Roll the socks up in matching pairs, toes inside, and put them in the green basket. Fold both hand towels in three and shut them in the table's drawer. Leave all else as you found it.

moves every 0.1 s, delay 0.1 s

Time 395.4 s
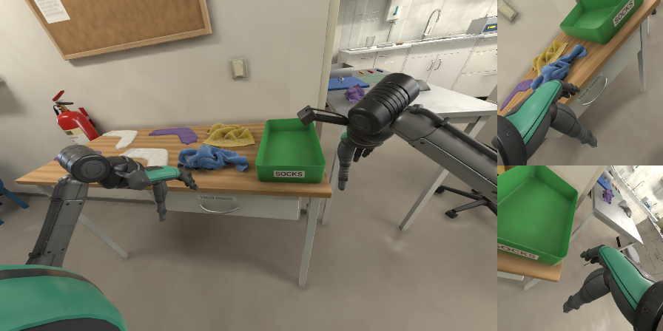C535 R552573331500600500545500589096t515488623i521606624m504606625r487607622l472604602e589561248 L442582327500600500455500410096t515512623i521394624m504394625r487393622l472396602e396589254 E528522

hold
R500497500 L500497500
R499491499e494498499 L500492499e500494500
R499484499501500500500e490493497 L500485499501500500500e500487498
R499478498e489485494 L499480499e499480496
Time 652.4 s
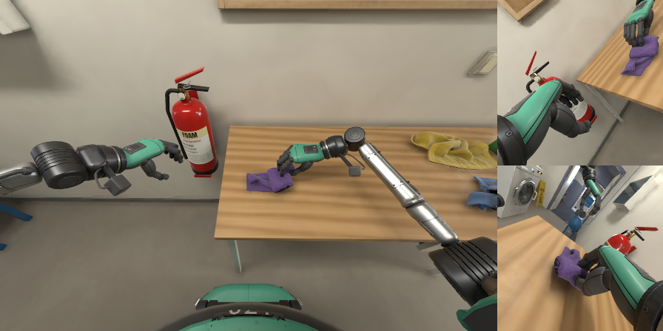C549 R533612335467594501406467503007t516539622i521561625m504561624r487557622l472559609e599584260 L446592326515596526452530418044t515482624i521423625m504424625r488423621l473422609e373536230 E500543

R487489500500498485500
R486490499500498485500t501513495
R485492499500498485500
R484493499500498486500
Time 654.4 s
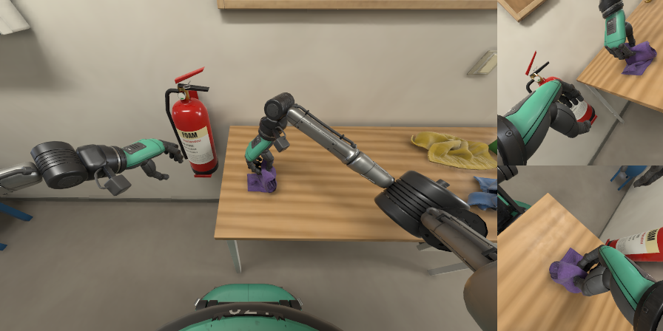C549 R515607335541591501409541497007t515539623i521560625m504561624r487557622l472559609e578571285 L446592326515596526452530418044t515482624i521423625m504424625r488423621l473422609e373536230 E500543

R484507499501498488500
R484508499501498488500e476492510
R485510499501499489500e477488511
R485511500501499490500e478487510
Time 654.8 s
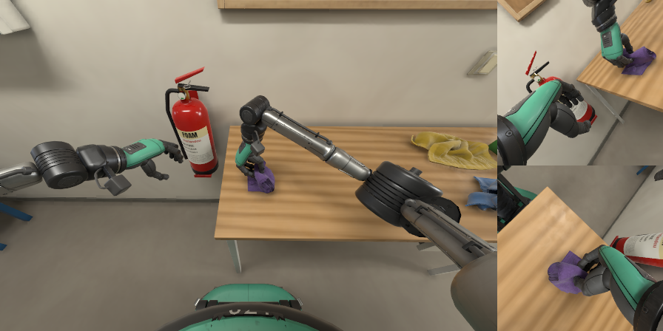C549 R509610334557582503418557495007t515539623i521560625m504561624r487557622l472559609e569568290 L446592326515596526452530418044t515482624i521423625m504424625r488423621l473422609e373536230 E500543

R489509500500499492500e481491506
R493507500500499495500
R497503500501500498500
hold
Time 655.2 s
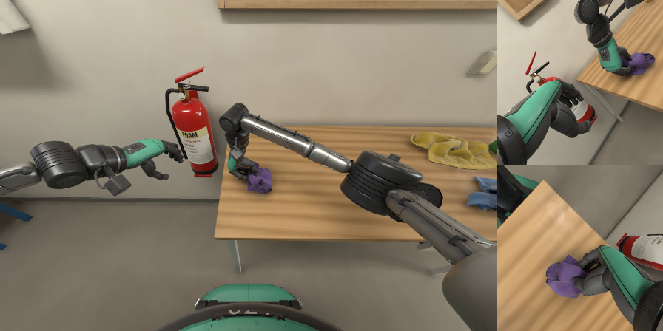C549 R505614334566575504426566495007t515539623i521560625m504561624r487557622l472559609e561565292 L446592326515596526452530418044t515482624i521423625m504424625r488423621l473422609e373536230 E500543

R500500500500500500500
R500500500
hold
hold
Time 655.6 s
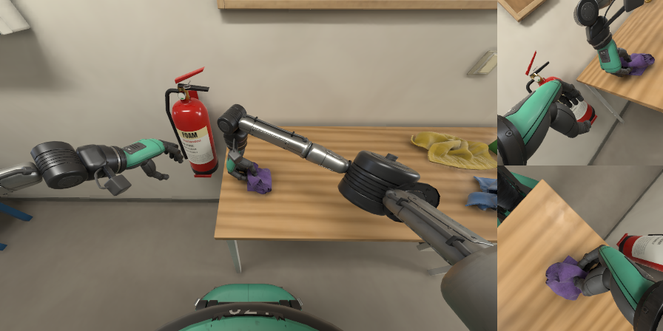C549 R504614334567574504426567495007t515539623i521560625m504561624r487557622l472559609e560565293 L446592326515596526452530418044t515482624i521423625m504424625r488423621l473422609e373536230 E500543

R498500500
R496501500500499500500
R495501500
R495501500500499500500
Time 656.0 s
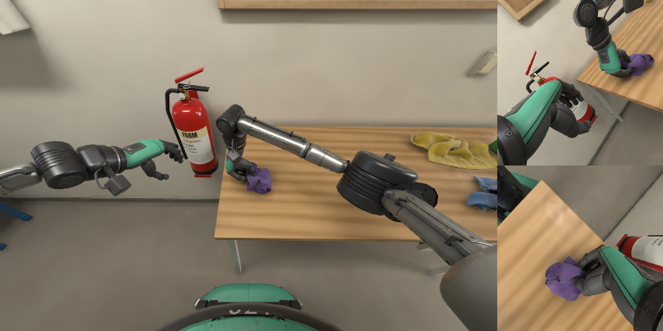C549 R503615335567574505426567494007t515539623i521560625m504561624r487557622l472559609e559565293 L446592326515596526452530418044t515482624i521423625m504424625r488423621l473422609e373536230 E500543

R495501500500499500500
R496501500
hold
R499500500
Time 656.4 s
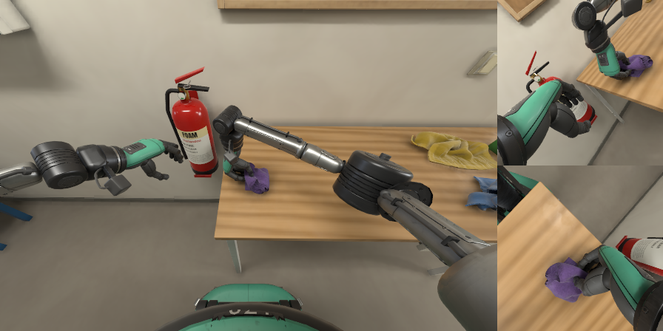C549 R501615335567574505426567494007t515539623i521560625m504561624r487557622l472559609e557565293 L446592326515596526452530418044t515482624i521423625m504424625r488423621l473422609e373536230 E500543

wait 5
R500500500500499500500t501510497i499493498r500501500l500501500
R499500500t500501499i499498499m500500501r500504500l500504500
R498500500t500493501i500502500m500502501r500506500l500507500
R497500500500500501500t500489501i500506500m500505500r500508500l500508500
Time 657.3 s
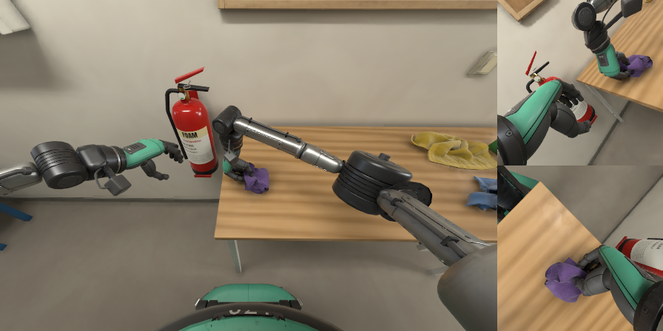C549 R501615335567574506426567493008t515538623i521560625m504561625r487559622l472560609e557565293 L446592326515596526452530418044t515482624i521423625m504424625r488423621l473422609e373536230 E500543

R496499500500500502500i500504500m500503500r500504500l501504500
R494498500500500503500t500490501i500506500m500506500r500506500l501506500
R493497500500500504500t500496500i500503500m500503500r500503500l500503500
R493497500500500505500t500495500i500505500m500505500r500505500l500506500
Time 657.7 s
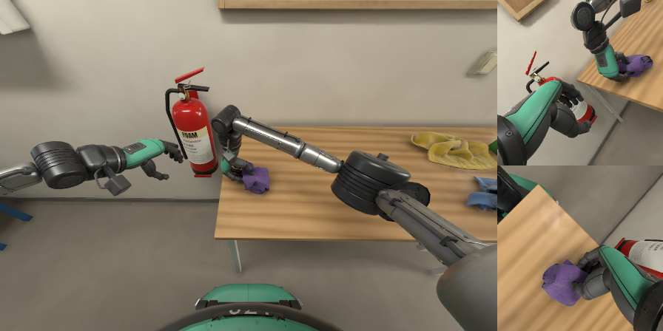C549 R499615335565576506424565493024t515527624i521566625m504566625r487566622l473568609e556565293 L446592326515596526452530418044t515482624i521423625m504424625r488423621l473422609e373536230 E500543

R494496500500500505500t500498500i500503500l500503500
R497494500499501506500t500496500i500505500m500505500r500505500l500505500
R500492500499501508500i500503500r500503500
R502489500499501510500t500495500i500505500m500505500r500505500l500505500
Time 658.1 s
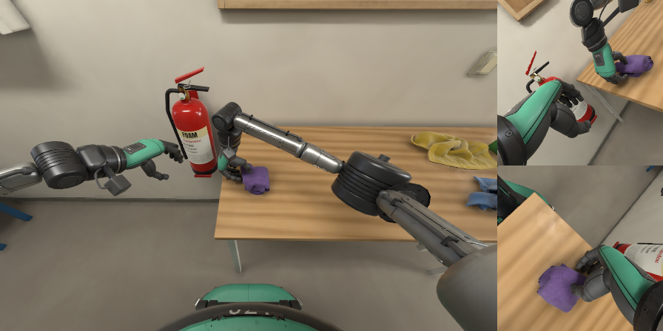C549 R496613335559581505419559493034t515522624i521571625m504571625r487572622l472574610e557565292 L446592326515596526452530418044t515482624i521423625m504424625r488423621l473422609e373536230 E500543

R503486500500501511500t500497500i500502500m500503500r500503500l500503500
R504485500499501511500t500495500i500504500m500504500r500505500l500504500
R504485500499501511500t500497500r500503500
R504487500499501511500t500495500i500505500m500505500r500505500l500505500
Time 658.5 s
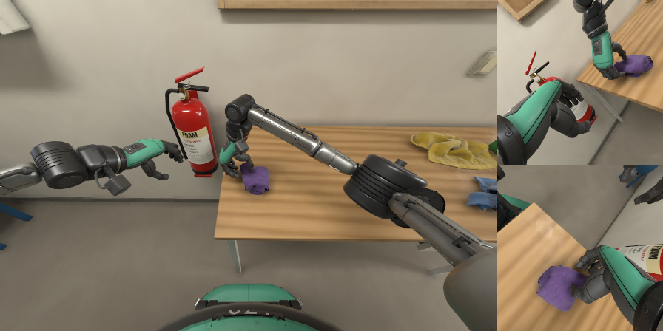C549 R497608335545589504411545494044t515518624i521576625m504576625r487577622l472579610e564567291 L446592326515596526452530418044t515482624i521423625m504424625r488423621l473422609e373536230 E500543

R504489500499501510500t500498500i500502500m500502500r500502500l500502500
R505492501499502510500t500495500i500505500m500505500r500504500l500504500
R506495500500502511500t500497500i500502500m500502500r500502500l500502500
R508497500500501511500t500495500i500505500m500505500r500505500l500505500
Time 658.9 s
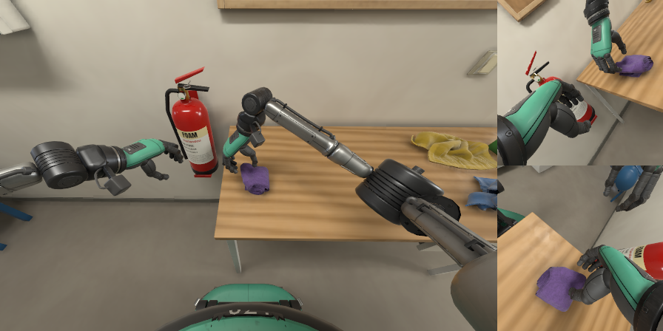C549 R498604335531595502405531495052t515513624i521580625m504581625r487581622l472583610e571569289 L446592326515596526452530418044t515482624i521423625m504424625r488423621l473422609e373536230 E500543

R509497499499501511500t500498500i500502500m500502500r500502500l500502500
R510497500499502510500t500495500i500505500m500505500r500505500l501502500
R511498500500502510500t500498500i500502500m500502500r500502500
R513498499500501511500t500494500i500506500m500505500r500506500l500505498
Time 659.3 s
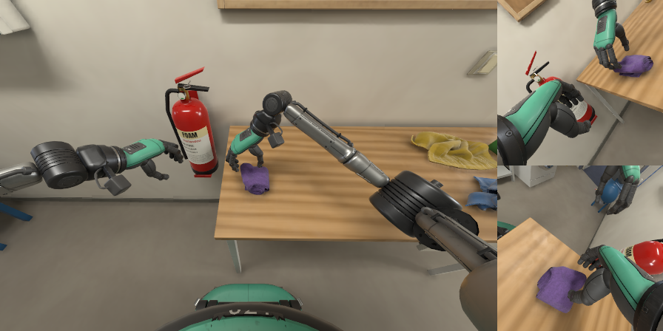C549 R501602335515599501401515497061t515509624i521585625m504585625r487585622l472587610e578572285 L446592326515596526452530418044t515482624i521423625m504424625r488423621l473422609e373536230 E500543

R515499499500501511500t500498500i500502500m500501500r500502500l500502499
R514499499500501510500t500495500i500505500m500505500r500505500l500505498
R513500499499501508500t500498500i500501500m500502500r500501500l499504499
R510500499499501506500t500496500i500504500m500504500r500504500l499507498
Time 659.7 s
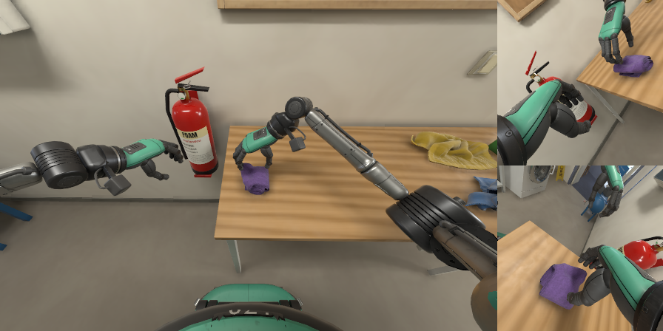C549 R506602335499600501400499499070t515505624i521589625m504589625r487590622l473588609e586576279 L446592326515596526452530418044t515482624i521423625m504424625r488423621l473422609e373536230 E500543

R507500500500501505500
R504499501
R502500500m500501500
hold
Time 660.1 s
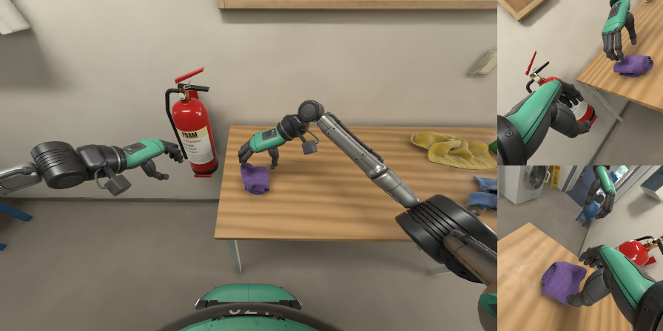C549 R509602334491600501400491500077t515501624i521593625m504593625r487594622l473593608e589578276 L446592326515596526452530418044t515482624i521423625m504424625r488423621l473422609e373536230 E500543

hold
R503503499500500502500t500499500i500501500m500501500r500501500l500502499
R506508498500500504500t500498500i500502500m500502500r500502500l500503499
R509513498499499507500t500497500i500502500m500503500l500504498
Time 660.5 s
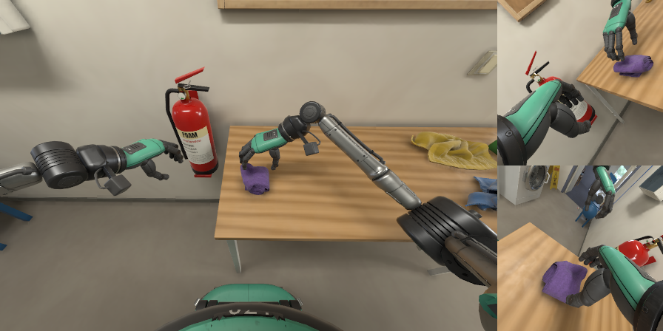C549 R510603334489599501401489500079t515500624i521594625m504594625r487594622l473593608e590578275 L446592326515596526452530418044t515482624i521423625m504424625r488423621l473422609e373536230 E500543

R509516498499499508500m500502500
R507518499500499508500i500502500m500502500r500502500
R505518500500499508500i500501500m500501500r500501500
R503519500499500508500l499503499
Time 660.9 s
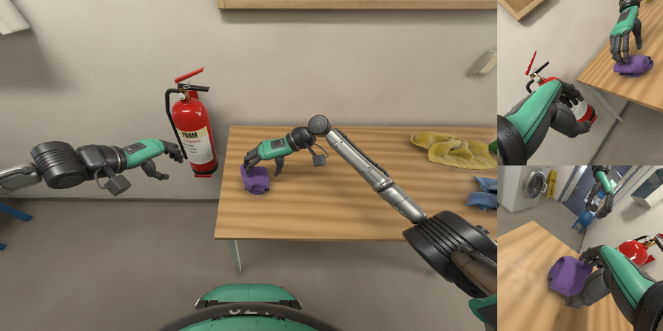C549 R513610334478597500403478498084t514497624i521596625m504596625r487597622l473594607e592582270 L446592326515596526452530418044t515482624i521423625m504424625r488423621l473422609e373536230 E500543

R501519500500500508500m500499500
R500515499500500506500
R501509499500500503500
R501504500
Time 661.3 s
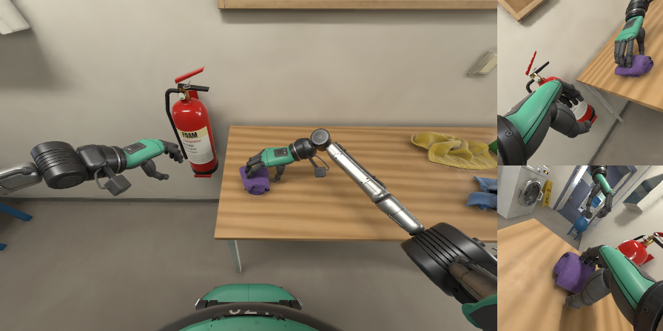C549 R513617333468595499405468498084t514497624i521596625m504596625r487597622l472597606e591586265 L446592326515596526452530418044t515482624i521423625m504424625r488423621l473422609e373536230 E500543

hold
R500500500500500500500
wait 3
R500500500
R499501500
hold
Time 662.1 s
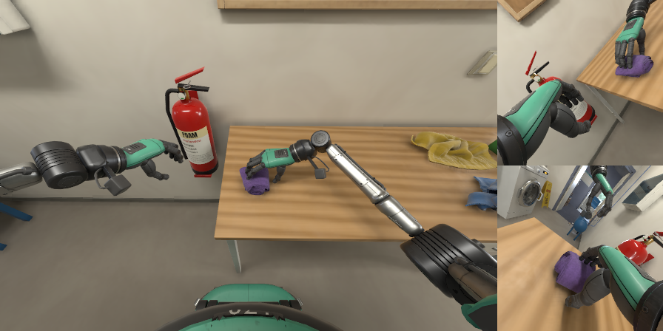C549 R513617334467595499405467498084t514497624i521596625m504596625r487597622l472597606e591586265 L446592326515596526452530418044t515482624i521423625m504424625r488423621l473422609e373536230 E500543

R499501500t501503500i500497500m500497500r501498500l500498501
R499501500500500501500t501504500i500498500m500499500r501494500l500495502
R498502499500500502500t501509501i500496501m500498500r500493500l500495502
R497502499500500503500t500513501i500493501m500496500r500494500l500496502
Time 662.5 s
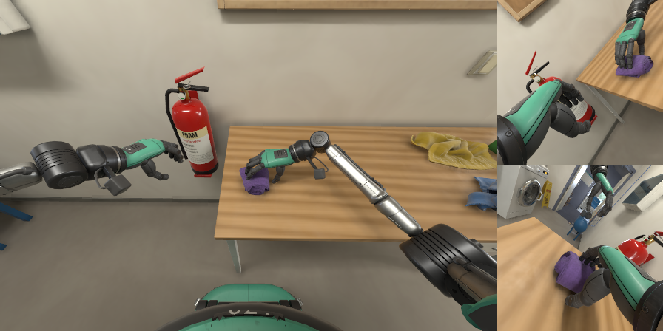C549 R512618334467594499406467498080t515499624i521594625m504594625r488594622l472595607e591587265 L446592326515596526452530418044t515482624i521423625m504424625r488423621l473422609e373536230 E500543

R497501500500500503500t500509501i500495500l500497501
R498501500500500504500t500508500i500495500m500496500r500497500
R498500500500500504500t500507499i500495500m500496500r500496500l500497500
R497501500500500504500t500507499i500494500m500495500r500496500l500498500
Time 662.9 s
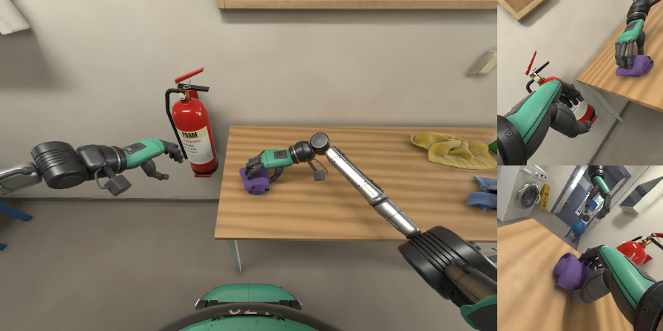C549 R511618334463593499407463498064t515510625i521588626m504590625r488588622l473588610e590588264 L446592326515596526452530418044t515482624i521423625m504424625r488423621l473422609e373536230 E500543

R497501500500500504500t500507499i500493499m500494500r500494500l500497499
R498500499500500504500t500507499i500493499m500493500r500493500l499497499
R498501500500500504500t501508499i500493499m500493499r500493500l499495498
R497502500500500504500t501508499i500494500m500493500r500494500l499495499
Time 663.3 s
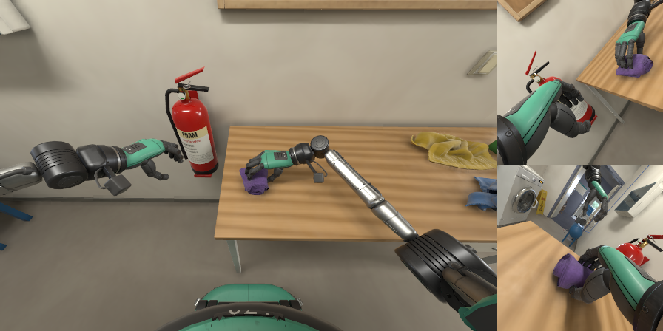C549 R510618333457590499410457498049t515519624i521580625m504583625r488581622l473582610e589589263 L446592326515596526452530418044t515482624i521423625m504424625r488423621l473422609e373536230 E500543

R497502500500500505500t500506499i500494500m500494500r500494500l500495500
R497502499500500506500t500505500i500495500m500495500r500495500l500496500
R497502500500500506500t500504500i500495500m500496500r500495500l500495500
R497502500500500506500t500505500i500495500m500496500r500496500l500496500
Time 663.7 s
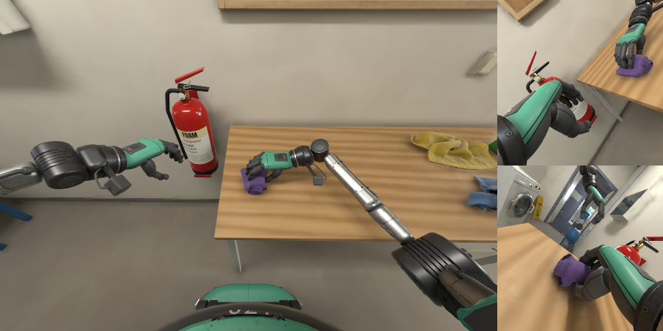C549 R509619333451587499413451498034t516526623i521574625m504576625r488574622l472575609e587591262 L446592326515596526452530418044t515482624i521423625m504424625r488423621l473422609e373536230 E500543

R498501500500500507500i500495499m500496499r500496500l500496500
R498501499500500508500t500505499i499495499m500495499r500496500l500496500
R498502500499500508500m500496500r500496500
R498502500499500509500t500505499i500496500m500497500l500498500
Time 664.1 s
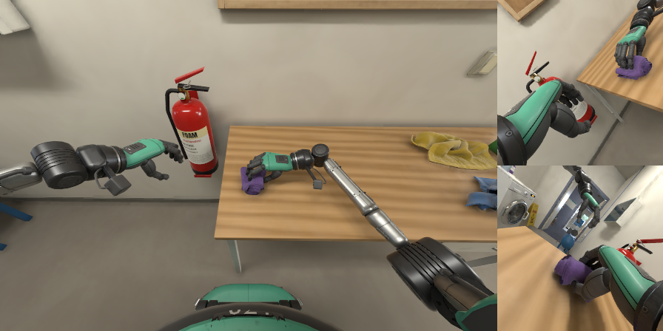C549 R507619333442581499419442498026t516529623i521569625m504571624r488569622l472570609e585593261 L446592326515596526452530418044t515482624i521423625m504424625r488423621l473422609e373536230 E500543

R498502500500500510500t500505499i500496500m500497500r500498500l500498500
R498503499500500507500t500505499i500495499r500498500l500498500
Rt500505499m500497500r500497500l500498500
R499501500t500505499i500495499l500498500
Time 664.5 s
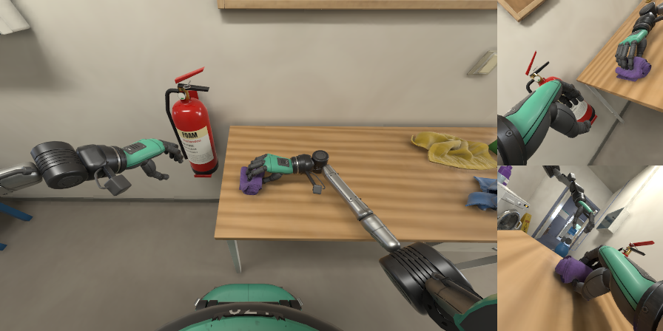C549 R506619333432573498427432499021t516532623i521568625m504568625r488566622l472567609e582595259 L446592326515596526452530418044t515482624i521423625m504424625r488423621l473422609e373536230 E500543

R499501500m500497499
Rt500505499i500495499r500498499l501498500
Rm500497499
Ri500495499
R499501500r500498500
Rt500505499
Ri500495499
Rm500497500
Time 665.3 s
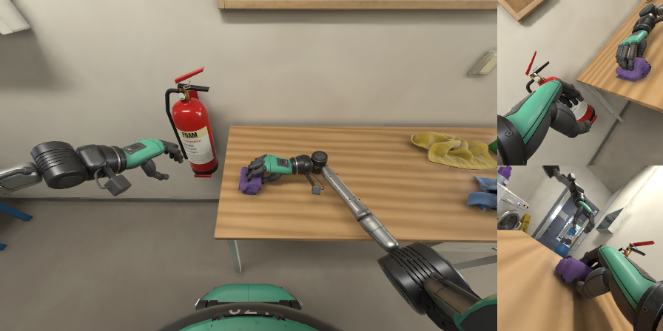C549 R506620333432573498427432499018t516534623i521566625m504566625r487563622l473564609e582595260 L446592326515596526452530418044t515482624i521423625m504424625r488423621l473422609e373536231 E500543

Ri500494499l500499500
Rt500505499
Rm500497499r500498500
Rt500506499i499494499l500499500
Rm500496499
R499501500i500493498r500498499l500499500
Rt500507498i500493498r500497499
Rl500499500
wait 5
R501489500500501499500
R504477500500503497500
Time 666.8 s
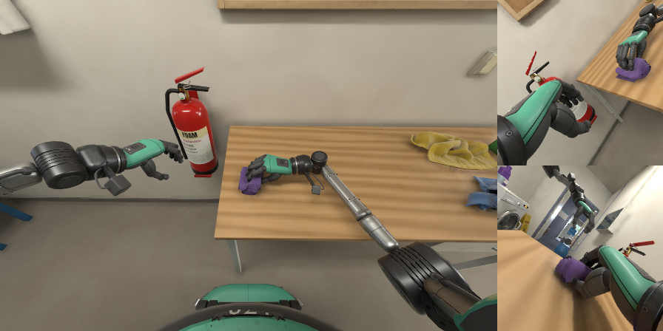C549 R506619333432573498427432499016t516534623i521565625m504565625r487561622l473561609e582595260 L446592326515596526452530418044t515482624i521423625m504424625r488423621l473422609e373536231 E500543

R509467500500506496500
R514462499500509496500
R520463498500512496500
R526467497500514496500
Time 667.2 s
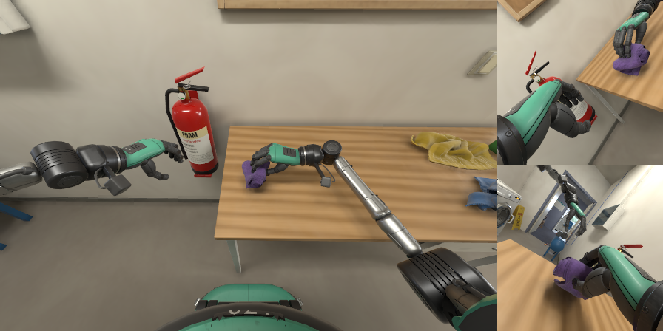C549 R511605333437577505423437507016t516534623i521565625m504564625r487560622l473561609e589593257 L446592326515596526452530418044t515482624i521423625m504424625r488423621l473422609e373536230 E500543

R531471496499516497500
R534474495499516497500
R536478495499516496500
R537481495499516496500e531480474
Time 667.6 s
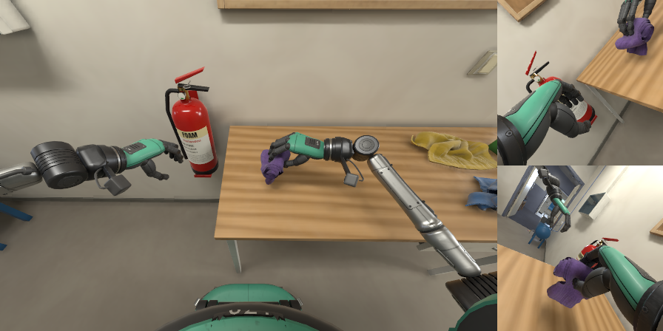C549 R524594332445581518423442526016t515534623i521565625m504564625r487561622l473561609e602588247 L446592326515596526452530418044t515482624i521423625m504424625r488423621l473422609e373536230 E500543

R537484495499516497500e529478473
R537486494498516498500i500494499m501497499
R537488493498516498500
R537489492498516498500
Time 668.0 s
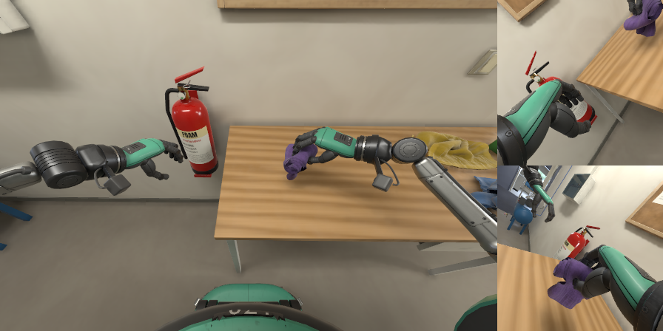C549 R541587330454584529429446546016t515534623i521564625m504564625r487561622l473561609e615579235 L446592326515596526452530418044t515482624i521423625m504424625r488423621l473422609e373536230 E500543

R537490492498515498500i500494498r500498500l500499500
R538491492498515498500t501508498
R539492492498516498500m500497499
R540493491498517498500
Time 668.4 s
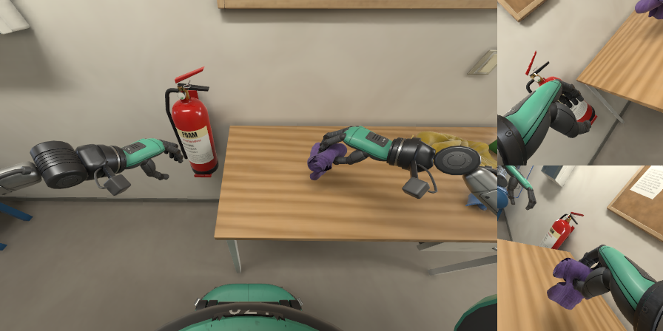C549 R558583327464586536441449563016t515533623i522564625m505564625r487560622l473561609e620571221 L446592326515595526452530418044t515482624i521423625m504424625r488423621l473422609e373536230 E500543

R540495491498517497500
R540496492498516497500
R541497492498516498500
R541498492497517499500
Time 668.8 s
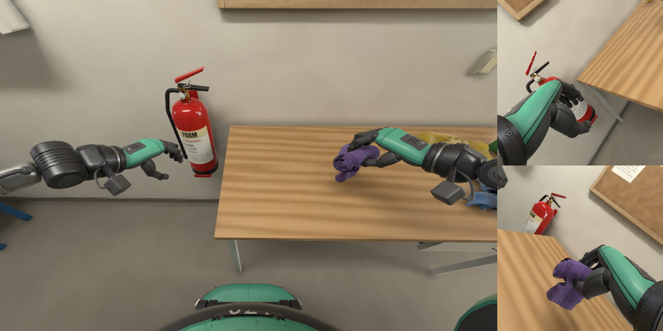C549 R575581323477588541456453576016t514533623i522563625m504564625r487560622l473560609e617573209 L446592326515596526452530418044t515482624i521423625m504424625r488423621l473422609e373536230 E500543

R541499492497517500500
R540499491498517500500
R540499491498517499500
R540499492497516499500
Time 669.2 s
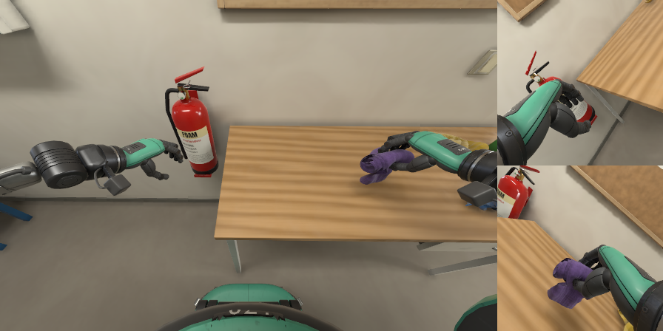C549 R593580320488590543477456587016t514533623i522563625m504564625r487560622l473560609e612576201 L446592326515596526452530418044t515482624i521423625m504424625r488423621l473422609e373536230 E500543

R537499493497515499500
R533499493498514499500
R525500494499511499500
R518500496499508500500
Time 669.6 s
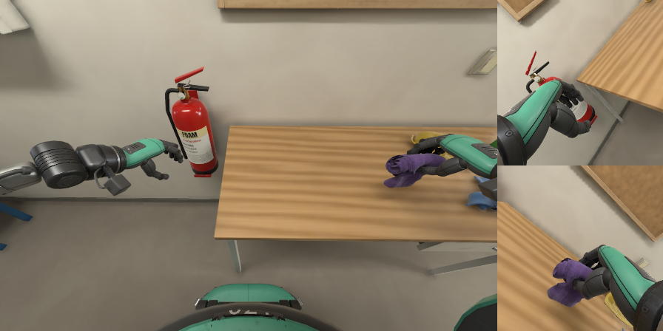C549 R608580317498591541496459591016t514533624i522563625m504564625r487560622l473560609e609578198 L446592326515596526452530418044t515482624i521423625m504424625r488423621l473422609e373536230 E500543

R510500498499504500500
hold
hold
hold
hold
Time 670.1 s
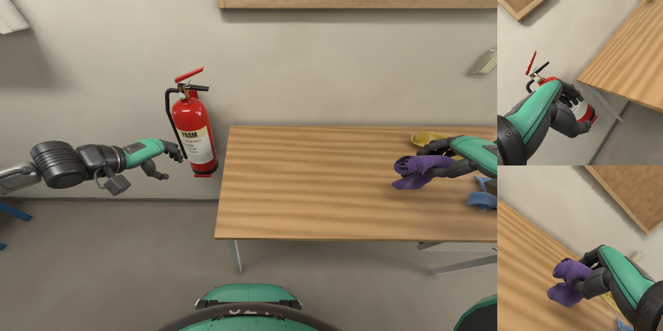C549 R612580316500591541500459591016t514533624i522563625m504564625r487560622l473560609e608578197 L446592326515596526452530418044t515482624i521423625m504424625r488423621l473422609e373536230 E500543

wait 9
B500499500
B500496500
B500491500
B500486500
B500481500
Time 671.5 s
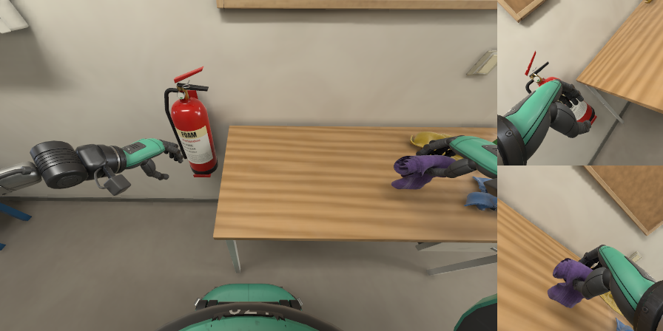C549 R612580316500591541500459591016t514533624i522563625m504564625r487560622l473560609e609578197 L446592326515595526452530418044t515482624i521423625m504424625r488423621l473422609e374536230 E500543

B500476500
R501500500 B500471500
B500468500
B501464500
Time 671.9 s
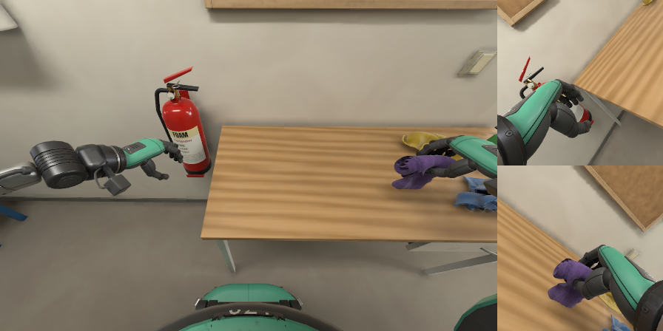C549 R612580316500591541500459591016t514533624i522563625m504564625r487560622l473560609e609578197 L446592326515595526452530418044t515482624i521423625m504424625r488423621l473422609e373536230 E500543

B501460500
B500456500
B500453500
B500450500
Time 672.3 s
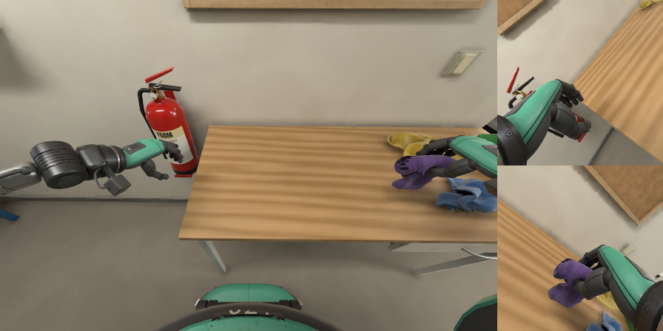C549 R612580316500591540500460591016t514533624i522563625m504564625r487560622l473560609e609578197 L446592326515596526452530418044t515482624i521423625m504424625r488423621l473422609e373536230 E500543

B500447500
B500444500
B501442500
B501441500
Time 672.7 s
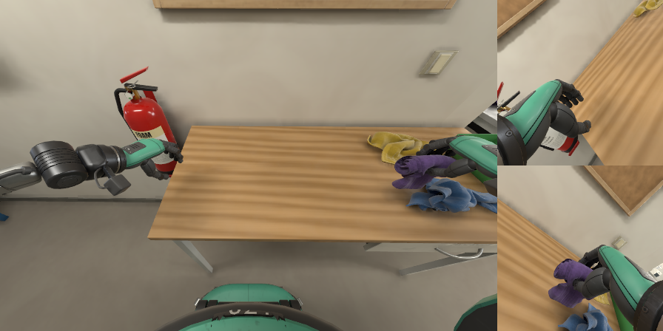C549 R612580316500591541500459591016t514533624i522563625m504564625r487560622l473560609e609578197 L446592326515595526452530418044t515482624i521423625m504424625r488423621l473422609e373536230 E500543

B501440500
B500438500
B500438500
B500438500
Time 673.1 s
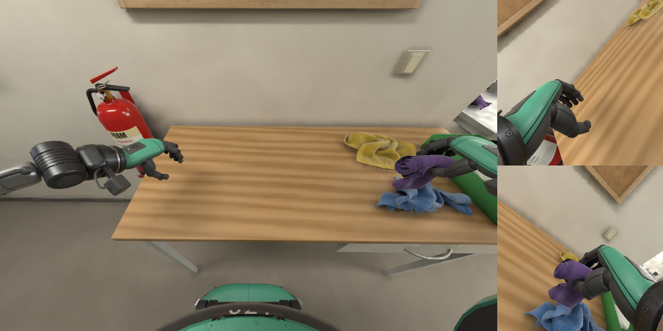C549 R612580316500591540500460591016t514533624i522563625m504564625r487560622l473560609e609578197 L446592326515596526452530418044t515482624i521423625m504424625r488423621l473422609e373536230 E500543

B501438500
B501438500
B500439500
B500441499
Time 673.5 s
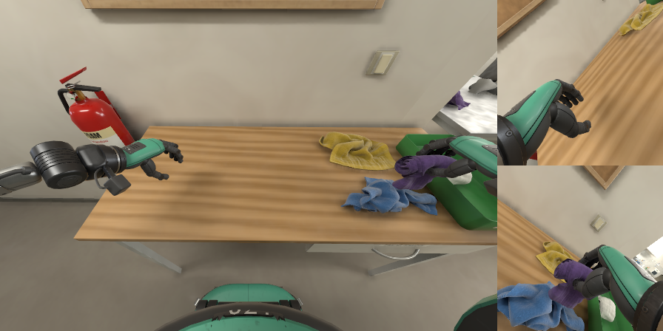C549 R612580316500591541500459591016t514533624i522563625m504564625r487560622l473560609e608578197 L446592326515596526452530418044t515482624i521423625m504424625r488423621l473422609e373536230 E500543

B500442499
B500444500
B500447501
B501450500
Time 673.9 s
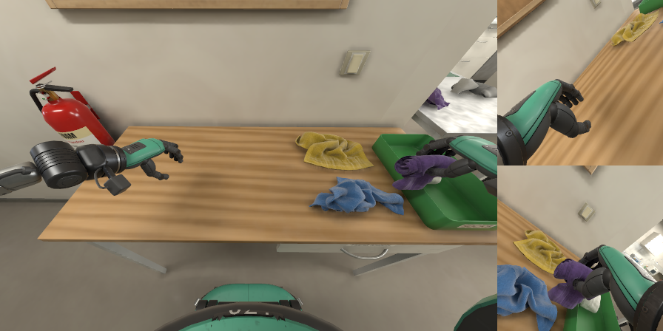C549 R612580316500591541500459591016t514533624i522563625m504564625r487560622l473560609e608578197 L446592326515596526452530418044t515482624i521423625m504424625r488423621l473422609e373536230 E500543

B501453500
B500456500
B500460500
B500464500
